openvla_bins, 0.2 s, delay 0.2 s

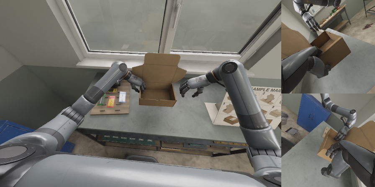R 289 8 564, 0 62 79, -98 -13 11, 44, tips 17 17 123, 26 77 125, 6 77 125, -15 77 121. L -16 -15 682, 10 63 77, -99 -4 16, 3, tips 20 -50 118, 26 -70 125, 6 -69 124, -14 -67 121. Base. Head 5 52. Camera 1545, 0 -62 -79

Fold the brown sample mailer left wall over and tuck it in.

127 128 128 128 128 128 117 128 128 128 128 128 128 128 128 128 128 128 128 127 128 128 128 128 128 0 128 128 128 128 128 128 128 128 128 128 128 128 129 128 126 128 128
